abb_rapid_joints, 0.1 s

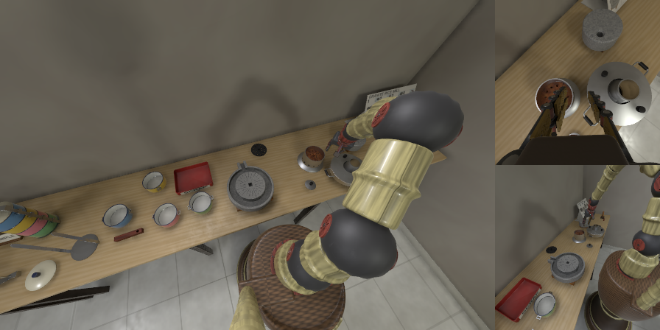R joints 37 8 39 92 -1 16 2, 544 -395 200, 33 -26 -91, -62 -78 0, 46. Torso joints 245. Head -9 57. Camera 44 176 943, 53 -8 -84, -15 -99 0
MoveAbsJ [37.5,8.3,39.0,91.8,-1.3,15.7,2.0], vmax, fine, tool0;
g_MoveTo 45.8;
Set_torso [245.0];
Set_head [-8.6,57.4];

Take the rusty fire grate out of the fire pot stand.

MoveAbsJ [33.4,9.5,39.8,91.6,1.1,14.1,-0.5], vmax, fine, tool0;
